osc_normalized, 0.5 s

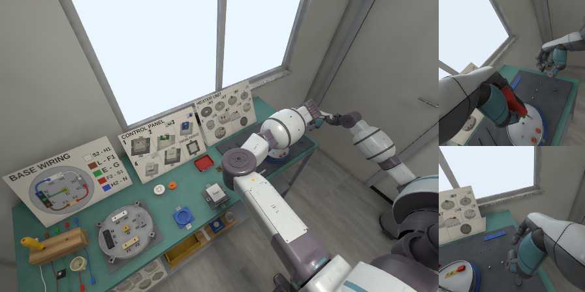R 643 -557 136, 34 54 -77, 85 -53 0, 6, tips 24 40 133, 27 77 135, 9 55 93. L 632 -371 229, -1 -1 -100, -84 55 0, 36, tips 22 -28 153, 29 -85 155, 6 -84 154. Base. Camera 238 438 1034, 49 -39 -78, -58 -81 3

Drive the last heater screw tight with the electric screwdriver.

[0.000, 0.000, 0.000, 0.000, 0.000, 0.000, 0.90, 0.000, 0.000, 0.000, 0.000, 0.000, 0.000, 0.000, 0.000, 0.000, 0.004, -0.002, -0.033, 0.000, 0.000, 0.000, 0.65, -0.006, 0.005, 0.000, 0.000, 0.000, 0.000, 0.000, 0.000, 0.000, 0.000, 0.000, 0.000]
